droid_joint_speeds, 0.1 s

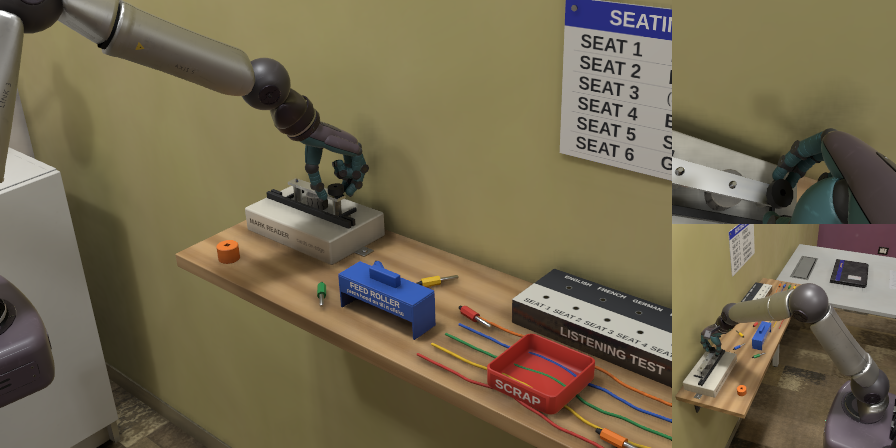R joints -18 38 -30 88 32 24 -17, 664 -22 92, -2 1 -100, 99 -16 -2, 30, tips 15 24 124, 24 69 125, 6 70 125, -10 41 63, -22 40 58. Torso joints 647. Base. Camera -115 -1101 701, 52 72 -45, 79 -61 -8

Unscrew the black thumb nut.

[-0.71, 0.77, -1.12, -0.38, -0.16, 0.88, 2.02, 0.69, 0.000, 0.000, 0.000, 0.000, 0.000, 0.000, 0.000, 0.000, 0.000, 0.000, 0.000, 0.000, 0.000, 0.000, 0.000, 0.000, 0.000, 0.000, 0.00]
